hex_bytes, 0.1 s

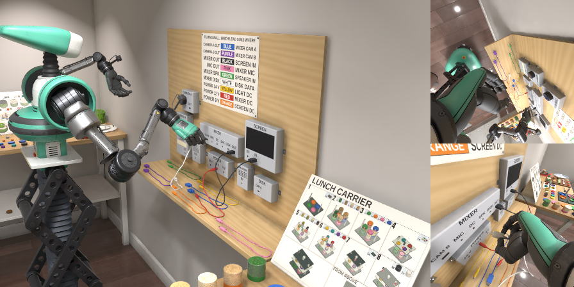R -61 498 1723, 42 84 33, 68 -5 -73, 2, tips 19 34 107, 19 58 109, 7 45 63, -10 42 56, -22 42 51. L -423 329 2122, 77 21 -60, 5 -96 -27, 20, tips 15 -29 124, 21 -64 125, 4 -65 125, -12 -65 122, -28 -67 109. Base. Camera 737, 0 28 96, 100 -1 0

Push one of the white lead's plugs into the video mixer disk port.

7E78EB81D7718038B7FFF800800800800800800800800800800800800800800800800800800800800800C9E800800800800800800800800800800800800800800800800800800
